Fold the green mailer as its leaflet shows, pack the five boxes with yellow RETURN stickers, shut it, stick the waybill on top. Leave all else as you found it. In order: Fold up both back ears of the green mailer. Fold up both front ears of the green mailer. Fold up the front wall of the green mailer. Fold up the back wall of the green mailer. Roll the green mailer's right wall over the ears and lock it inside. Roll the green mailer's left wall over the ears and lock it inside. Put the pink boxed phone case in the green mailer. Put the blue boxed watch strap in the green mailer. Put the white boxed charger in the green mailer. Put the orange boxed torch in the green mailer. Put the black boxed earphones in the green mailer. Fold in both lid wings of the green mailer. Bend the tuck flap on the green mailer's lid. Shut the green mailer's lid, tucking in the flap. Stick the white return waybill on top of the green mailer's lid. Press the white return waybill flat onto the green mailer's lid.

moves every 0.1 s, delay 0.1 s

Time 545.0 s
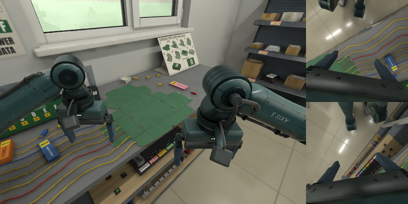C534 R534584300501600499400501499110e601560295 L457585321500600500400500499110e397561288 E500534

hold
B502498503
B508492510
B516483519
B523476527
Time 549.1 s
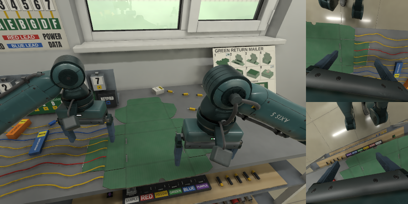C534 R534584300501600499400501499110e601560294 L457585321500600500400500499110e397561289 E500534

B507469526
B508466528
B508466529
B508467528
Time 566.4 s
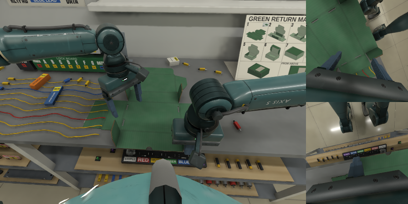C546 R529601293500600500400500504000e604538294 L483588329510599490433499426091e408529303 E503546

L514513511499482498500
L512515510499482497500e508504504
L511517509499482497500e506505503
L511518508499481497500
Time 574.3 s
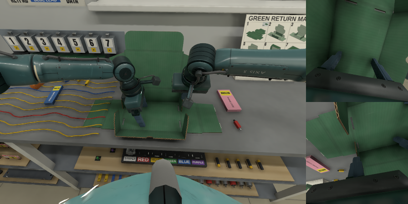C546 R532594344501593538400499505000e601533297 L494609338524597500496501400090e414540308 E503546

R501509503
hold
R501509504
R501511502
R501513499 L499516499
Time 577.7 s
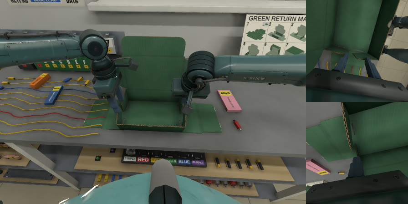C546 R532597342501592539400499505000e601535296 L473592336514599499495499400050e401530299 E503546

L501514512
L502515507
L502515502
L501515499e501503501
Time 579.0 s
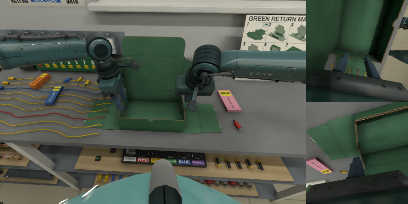C546 R537594341501594533400500505000e603533295 L474595341514599500495501400048e403532301 E503546

R551514492486499500500
R555516490485499500500
R554516490485500501500
R548518491486500500500
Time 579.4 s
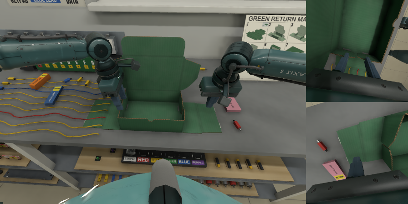C546 R558599337500599513400499504000e615535285 L473595341514599500495501400048e403532301 E503546

R539522492488500500500
R524525496493500500500
R511525499
R502520501
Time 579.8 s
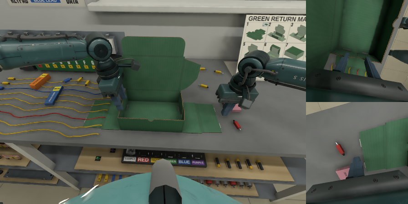C546 R572608334499600500400499504000e621539279 L473595341514599500495501400048e403532301 E503546

R501515501
R500509501
hold
hold
R493503502500499500500e496498505
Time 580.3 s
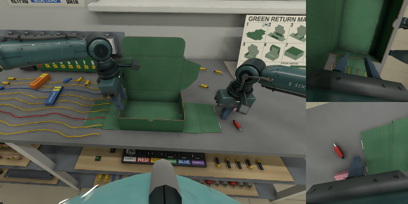C546 R572612334499600500400499504000e621541279 L473595341514599500495501400048e403532301 E503546

R486502502e493496509
R484502502e493499508
R489502501499499500500
R494499501
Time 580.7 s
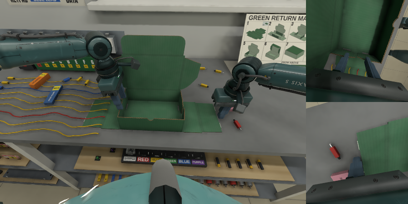C546 R569611334500600500400500503000e619539281 L473594341514599500495501400048e403531301 E503546

R496495501
R495489501
R493484501
R490481501
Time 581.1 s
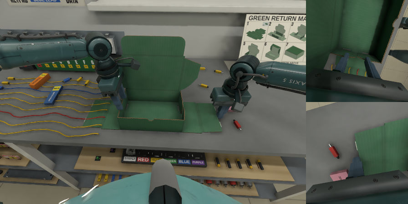C546 R568609334501600500400501503000e618539282 L473595341514599500495501400048e403531301 E503546

R486480501
R482482501
R477484502
R472490502500499502500
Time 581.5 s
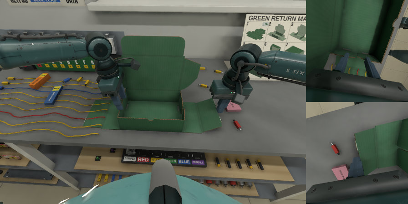C546 R565601334501600500400501503000e617536283 L473595341514599500495501400048e403531301 E503546

R467498502
R464506502
R468507502
R482511501
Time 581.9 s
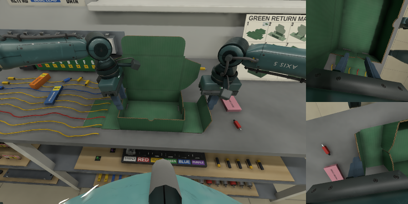C546 R553598335500600500400500503000e611535289 L474595341514599500495501400048e403531301 E503546

R496517501
R505521501
R506523501
R505522501e502505499
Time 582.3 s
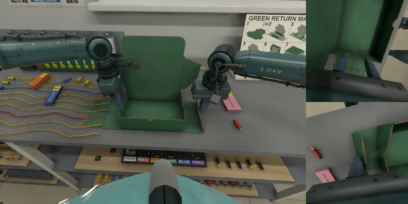C546 R550604335500600500400500503000e609538291 L473595341514599500495501400048e403531301 E503546

R504520501
R501509501
R498498500
R494487500
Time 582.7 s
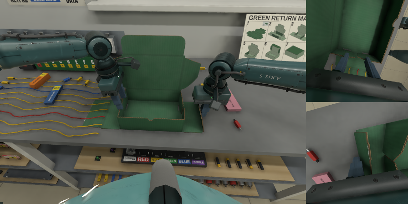C546 R552609335500600500400500503000e610539290 L473594341514599500495501400048e403531301 E503546

R490479500
R485476501
R481477501
R478480501
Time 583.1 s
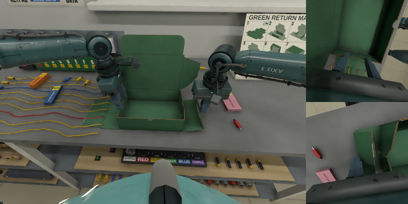C546 R549602335501600500400501503000e608536291 L474594341514599499495500400050e403531301 E503546

R477484501
R477487501
R478490501500500501522
R482493502504500501500
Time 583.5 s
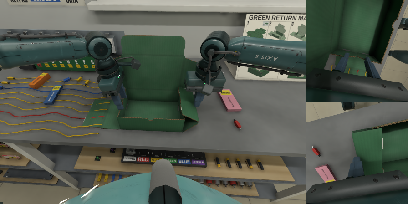C546 R541594335501600500400501503000e604532294 L474594341515599500495501400048e403531301 E503546

R486496503509500500534
R487498505514499500500
R486499506516500500530
R487500507516500499500
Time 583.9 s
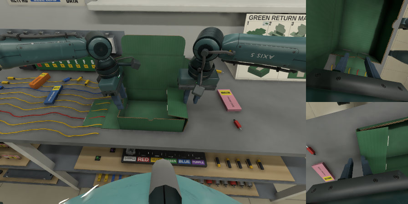C546 R535591336500599512400500503029e602531296 L474594341515599500495501400048e403531301 E503546

R487500507516500499526
R488500507517500500500
R490500506517500500522
R493502506515500499500
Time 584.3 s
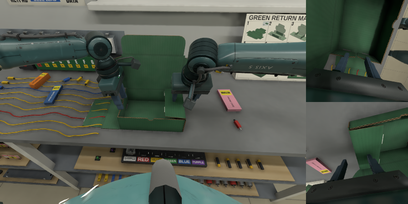C546 R530591338501593536400500503064e601530296 L474594341515599500495501400048e403531301 E503546

R495503506514500499513
R498508505513500500500
R501514504512500500488
R502519503
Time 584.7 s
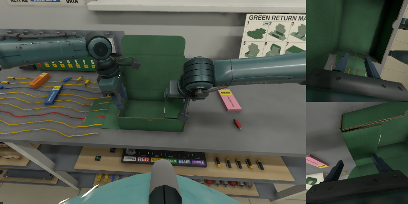C546 R528591340501584555400500503086e600531297 L474594341515599500495501400048e403531301 E503546

R501521502502500499479
R501520501
R504518501500500499477
R507520501
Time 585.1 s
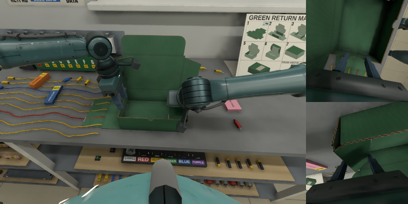C546 R528598340501579561400499502059e600535297 L474594341515599500495501400048e403531301 E503546

R511524500497501498477
R513527500
R505518503498501497484e497504502
R504511502e496498503
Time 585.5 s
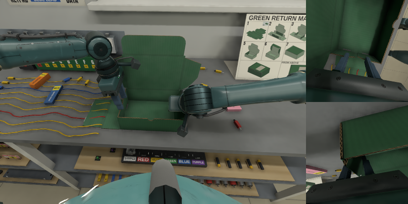C546 R529603340499579561400497502029e601539296 L474594341515599500495501400049e403531301 E503546

R505509502e499501501
Re500501501
hold
hold
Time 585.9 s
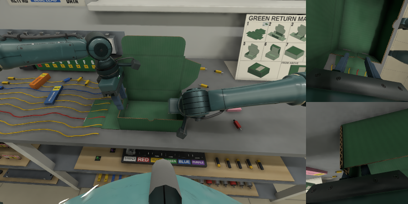C546 R529605340500579561400498502019e600539297 L474594341515599500495501400049e403531301 E503546

hold
hold
R503504502499500499500
hold
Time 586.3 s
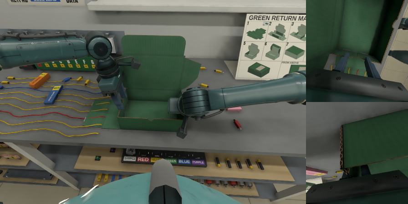C546 R529605340501579561400499503019e600538297 L474594341515599500495501400049e403531301 E503546

R503502502
R503500502
R503498502
hold
